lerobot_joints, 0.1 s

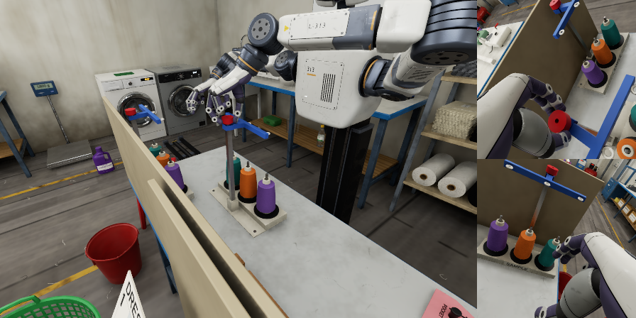R joints 42 92 -38 140 -126 57 -105, 459 -301 238, 25 22 -94, 96 -18 21, 73, tips 15 3 124, 24 91 126, 6 91 125, -10 40 66, -22 39 59. L joints 119 33 -103 104 92 -57 38, 544 30 319, 0 0 -100, -81 59 0, 24, tips 15 -26 124, 24 -65 125, 6 -65 125, -10 -43 56, -22 -42 51. Torso joints 657. Camera 857 556 535, -48 -73 -49, -82 57 -4
{"right_j1.pos": 41.6, "right_j2.pos": 92.3, "right_j3.pos": -37.6, "right_j4.pos": 139.9, "right_j5.pos": -126.1, "right_j6.pos": 56.8, "right_j7.pos": -105.0, "right_grip.pos": 76, "right_thumb_x.pos": 14.9, "right_thumb_y.pos": 2.5, "right_thumb_z.pos": 124.5, "right_index_x.pos": 24.0, "right_index_y.pos": 91.0, "right_index_z.pos": 125.6, "right_middle_x.pos": 6.1, "right_middle_y.pos": 90.9, "right_middle_z.pos": 125.1, "right_ring_x.pos": -9.8, "right_ring_y.pos": 39.8, "right_ring_z.pos": 65.6, "right_little_x.pos": -21.5, "right_little_y.pos": 39.2, "right_little_z.pos": 59.1, "left_j1.pos": 119.4, "left_j2.pos": 32.5, "left_j3.pos": -102.9, "left_j4.pos": 103.7, "left_j5.pos": 92.4, "left_j6.pos": -57.4, "left_j7.pos": 38.4, "left_grip.pos": 25, "left_thumb_x.pos": 14.7, "left_thumb_y.pos": -26.0, "left_thumb_z.pos": 124.2, "left_index_x.pos": 24.0, "left_index_y.pos": -64.9, "left_index_z.pos": 125.1, "left_middle_x.pos": 5.9, "left_middle_y.pos": -65.1, "left_middle_z.pos": 125.1, "left_ring_x.pos": -10.2, "left_ring_y.pos": -42.9, "left_ring_z.pos": 56.1, "left_little_x.pos": -21.9, "left_little_y.pos": -41.9, "left_little_z.pos": 51.3, "t1.pos": 657.5}

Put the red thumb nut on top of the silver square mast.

{"right_j1.pos": 41.6, "right_j2.pos": 92.1, "right_j3.pos": -37.5, "right_j4.pos": 139.9, "right_j5.pos": -126.1, "right_j6.pos": 57.0, "right_j7.pos": -105.1, "right_grip.pos": 76, "right_thumb_x.pos": 14.9, "right_thumb_y.pos": 2.8, "right_thumb_z.pos": 124.5, "right_index_x.pos": 23.9, "right_index_y.pos": 91.4, "right_index_z.pos": 125.4, "right_middle_x.pos": 6.1, "right_middle_y.pos": 91.1, "right_middle_z.pos": 125.1, "right_ring_x.pos": -9.8, "right_ring_y.pos": 39.8, "right_ring_z.pos": 65.8, "right_little_x.pos": -20.9, "right_little_y.pos": 39.0, "right_little_z.pos": 58.3, "left_j1.pos": 111.0, "left_j2.pos": 34.3, "left_j3.pos": -94.9, "left_j4.pos": 96.3, "left_j5.pos": 107.4, "left_j6.pos": -58.3, "left_j7.pos": 0.8, "left_grip.pos": 10, "left_thumb_x.pos": 15.9, "left_thumb_y.pos": -40.4, "left_thumb_z.pos": 121.2, "left_index_x.pos": 22.7, "left_index_y.pos": -57.4, "left_index_z.pos": 123.2, "left_middle_x.pos": 5.9, "left_middle_y.pos": -58.4, "left_middle_z.pos": 122.9, "left_ring_x.pos": -10.3, "left_ring_y.pos": -43.2, "left_ring_z.pos": 56.0, "left_little_x.pos": -21.4, "left_little_y.pos": -41.4, "left_little_z.pos": 52.1, "t1.pos": 657.4}
